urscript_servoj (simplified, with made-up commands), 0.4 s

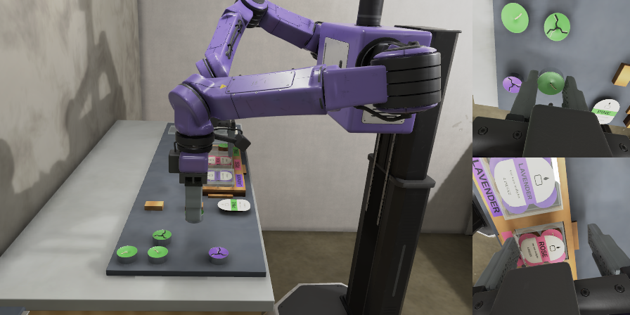R joints 115 -1 57 87 -40 -71 5, 457 63 83, 1 1 -100, 100 -4 1, 94. L joints 108 70 62 99 -58 -93 52, 498 389 84, 1 0 -100, -4 -100 0, 35. Torso joints 739. Base. Camera 493 1081 454, -10 -93 -36, -100 9 4
right: servoj([2.0000, -0.0192, 0.9869, 1.5125, -0.6971, -1.2468, 0.0793])
right: rq_move(0)
left: servoj([1.8902, 1.2259, 1.0740, 1.7283, -1.0127, -1.6227, 0.9137])
left: rq_move(159)
set_torso([0.739])
set_base([0.000, 0.000, 0.0000])

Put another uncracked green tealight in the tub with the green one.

right: servoj([2.0519, 0.3095, 0.8902, 1.7038, -0.7817, -1.2242, -0.0803])
left: servoj([1.8997, 1.0536, 1.0714, 1.9160, -1.0243, -1.5704, 1.2348])
left: rq_move(167)
set_base([0.000, 0.000, -0.0001])
